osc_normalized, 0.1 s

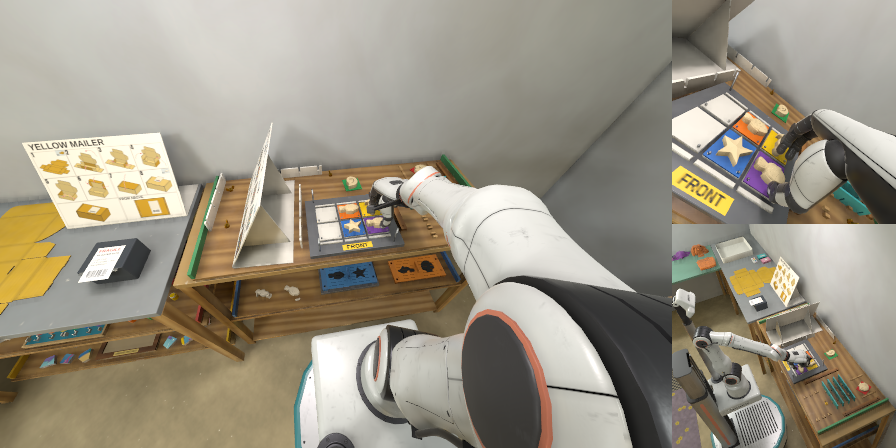R 498 -87 90, 10 -2 -99, 100 2 10, 51, tips 22 30 176, 34 102 178, 9 103 178, -14 57 94, -30 55 84. Base. Camera 17 144 652, 64 -10 -76, -16 -99 0

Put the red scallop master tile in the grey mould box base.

[0.013, -0.014, 0.043, 0.000, 0.000, 0.000, 0.19, 0.002, -0.016, -0.002, 0.000, 0.021, 0.000, 0.000, 0.018, 0.000, 0.000, 0.000, 0.000, 0.000, 0.000, 0.000, 0.000, 0.000, 0.000]
